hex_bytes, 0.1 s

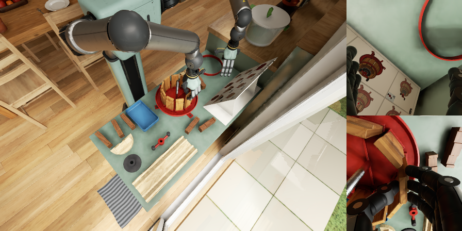R 103 726 500, 2 100 -6, 73 -6 -68, 7, tips 0 -14 145, 23 10 146, 0 10 147, -23 9 147. L 351 777 764, 1 100 0, 6 0 100, 126, tips 0 76 145, 23 -74 147, 0 -74 147, -23 -74 147. Base. Camera 912, 2 89 45, 100 -2 0

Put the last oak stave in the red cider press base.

7EE7FB824803824803FFF8007F480C8007FF80C8007E57FD800800800800800800800800800000800800800800800800800800800800800800800800800
